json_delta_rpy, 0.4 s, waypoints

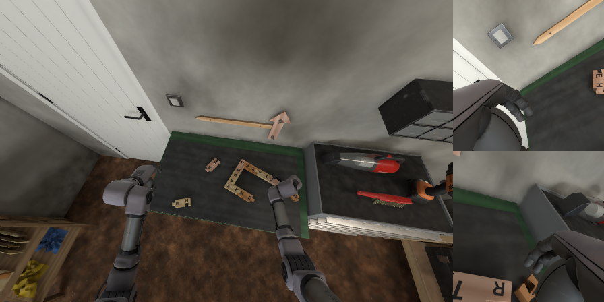R 460 -364 942, 0 1 -100, 57 -82 0, 65, tips 15 7 124, 24 86 125, 5 86 125, -11 40 64, -27 39 56. L 429 329 1151, 0 0 -100, -100 0 0, 66, tips 15 -6 124, 24 -87 125, 5 -87 125, -11 -40 66, -27 -38 59. Base. Head 0 63. Camera 223 0 1846, 45 0 -89, 0 -100 0

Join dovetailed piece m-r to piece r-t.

{"right": {"position": {"x": -24.7, "y": -44.7, "z": -11.4}, "rotation": {"roll": -0.3, "pitch": 0.2, "yaw": -20.3}, "grip": 0.68, "thumb": {"thumb_x": 0.1, "thumb_y": -0.5, "thumb_z": 0.0}, "index": {"index_x": 0.1, "index_y": 0.4, "index_z": 0.0}, "middle": {"middle_x": 0.0, "middle_y": 0.4, "middle_z": 0.0}, "ring": {"ring_x": 0.0, "ring_y": 0.0, "ring_z": 2.0}, "little": {"little_x": -0.1, "little_y": -0.5, "little_z": 2.8}}, "left": {"position": {"x": 0.3, "y": 0.2, "z": 0.0}, "thumb": {"thumb_x": 0.1, "thumb_y": 0.0, "thumb_z": 0.0}, "index": {"index_x": 0.1, "index_y": 0.2, "index_z": 0.0}, "middle": {"middle_x": 0.0, "middle_y": 0.4, "middle_z": 0.0}, "ring": {"ring_x": -0.1, "ring_y": 0.1, "ring_z": -0.5}, "little": {"little_x": 0.0, "little_y": 0.0, "little_z": 0.1}}, "base": {"forward": 0.1, "left": 0.2, "turn_left": 0.0}}
